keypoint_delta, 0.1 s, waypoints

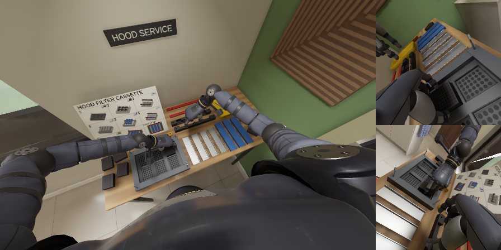R 29 610 388, 0 100 0, -93 0 -38, 42, tips 15 8 124, 15 86 125, 6 44 74, -10 40 66, -22 39 60. L -114 711 277, 3 100 5, -92 5 -38, 32, tips 15 -15 124, 16 -79 125, 6 -45 63, -10 -43 56, -22 -42 51. Base. Head -18 58. Camera 747, 0 85 53, 100 0 0

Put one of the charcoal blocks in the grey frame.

R501499500495500497503500501t500500499i500500500m500500500r500501499l500500500 L504503505507498497481502486t501485498i501515498r500500500l501501501 B500500500 E499500
